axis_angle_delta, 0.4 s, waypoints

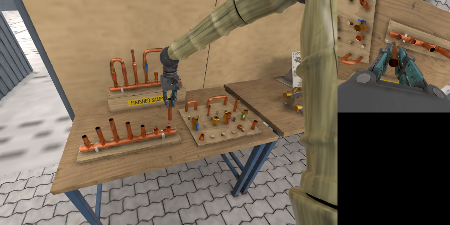R 783 -188 210, 0 0 -100, -3 100 0, 18. Base. Head -14 37. Camera 135 -21 649, 78 -19 -60, -24 -97 0

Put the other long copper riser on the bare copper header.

position: -1.6 7.4 -0.5; rotation: 0.98 0.16 -0.07 0.3; gripper: 0.0
base: 0.0 0.0 0.0
head: 0.1 0.0
